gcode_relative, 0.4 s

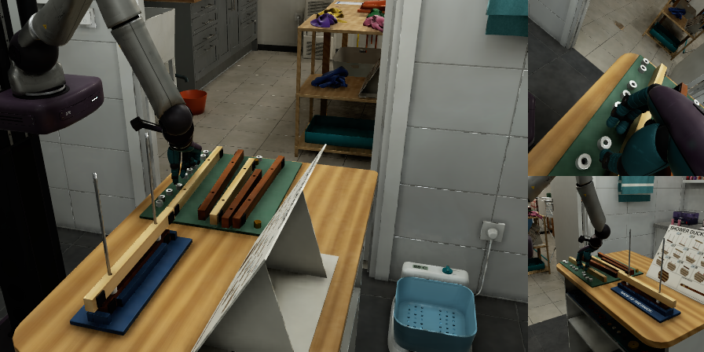R 415 36 48, -11 -2 -99, -18 98 0, 27, tips 15 26 124, 23 68 125, 6 68 125, -10 41 66, -21 39 60. Base. Camera 1011 -1160 689, -26 86 -44, 96 28 0

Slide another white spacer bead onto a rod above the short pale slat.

G91 G1 X0.7 Y0.8 Z-19.1 A0.2 B0.0 C0.3 S27.5
